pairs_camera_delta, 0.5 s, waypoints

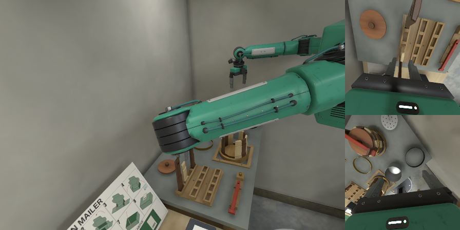R 452 -213 1294, 12 89 45, 86 -32 41, 110. L 48 206 920, 12 89 44, 89 10 -45, 34. Base. Camera 770, -11 -89 -44

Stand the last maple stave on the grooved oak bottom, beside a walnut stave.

R: position x=+0 y=+0 z=+1 rotation rx=+0.1 ry=+0.0 rz=-0.1 | L: position x=+4 y=+26 z=+14 | base forward=+0 left=+0 turn_left=+0.0
